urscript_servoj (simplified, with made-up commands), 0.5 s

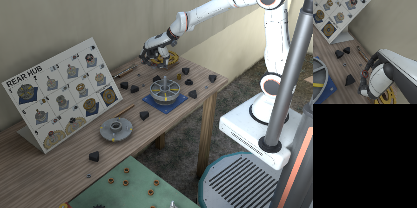R joints -15 9 117 29 23 -52, 605 213 63, 3 2 -100, 85 53 4, 17, tips 24 40 154, 24 92 156, 9 64 89, -14 60 80, -31 59 73. Torso joints 394. Base. Camera -482 1052 957, 61 -47 -64, -62 -78 -1
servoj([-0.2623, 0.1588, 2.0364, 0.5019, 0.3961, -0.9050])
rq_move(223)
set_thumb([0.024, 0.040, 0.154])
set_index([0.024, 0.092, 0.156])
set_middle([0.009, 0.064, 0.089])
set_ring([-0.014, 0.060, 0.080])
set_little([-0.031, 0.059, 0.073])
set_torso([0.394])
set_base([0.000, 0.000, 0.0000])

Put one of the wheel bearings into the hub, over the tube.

servoj([-0.4010, 0.0078, 2.1255, -0.1760, 0.3780, 0.0229])
rq_move(251)
set_thumb([0.025, 0.044, 0.153])
set_index([0.025, 0.088, 0.155])
set_middle([0.009, 0.063, 0.089])
set_ring([-0.014, 0.061, 0.079])
set_little([-0.030, 0.059, 0.073])
set_base([0.000, 0.000, -0.0001])
